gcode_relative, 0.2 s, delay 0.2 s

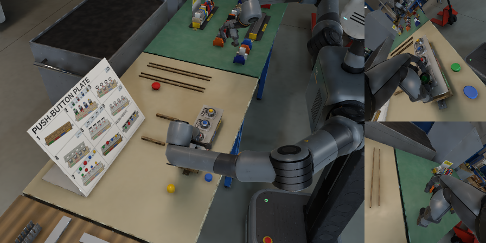R 439 -430 154, 1 -1 -100, 57 -82 1, 29, tips 17 15 108, 27 77 109, 6 44 75, -13 40 66. L 538 167 67, 0 -1 -100, 8 100 -1, 20, tips 17 -20 108, 26 -70 109, 6 -44 71, -13 -40 63. Base. Camera 455 949 991, 10 -70 -71, -99 -14 0

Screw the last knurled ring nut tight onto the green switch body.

T1 G91 G1 X0.0 Y0.0 Z0.0 A0.0 B0.0 C0.0 S28.3
T2 G91 G1 X-1.4 Y-0.2 Z0.2 A0.1 B0.1 C-24.3 S5.4
T2 M100 (middle) 0.0 0.0 -1.2
T2 M100 (ring) 0.0 -0.1 -1.7
